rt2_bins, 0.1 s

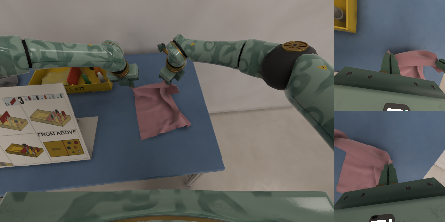R 590 -10 94, 25 15 -95, 75 -65 10, 2. L 575 158 94, 32 -8 -94, 3 -100 9, 2. Base. Head 0 57. Camera 111 0 593, 54 0 -84, 0 -100 0

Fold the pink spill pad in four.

0 128 128 128 128 128 128 190 128 128 128 128 128 128 192 128 128 128 128 128
